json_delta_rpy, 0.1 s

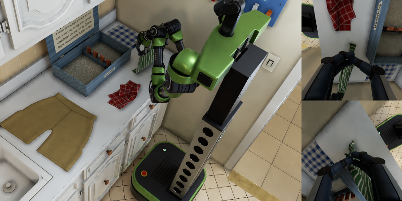R 468 -284 196, 8 -11 -99, -86 50 -13, 0, tips 0 -6 142, 12 7 144, -12 7 144. L 501 -97 209, 9 0 -100, 100 2 9, 0, tips 0 3 141, 12 -2 143, -12 -5 144. Base. Camera -259 1169 1539, 28 -58 -77, -79 -59 15

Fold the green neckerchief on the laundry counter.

{"right": {"position": {"x": -4.5, "y": 0.8, "z": -5.0}, "rotation": {"roll": 0.3, "pitch": 0.7, "yaw": 0.0}}, "left": {"position": {"x": -4.7, "y": 0.6, "z": -4.7}, "rotation": {"roll": -0.1, "pitch": 0.1, "yaw": -0.4}}}
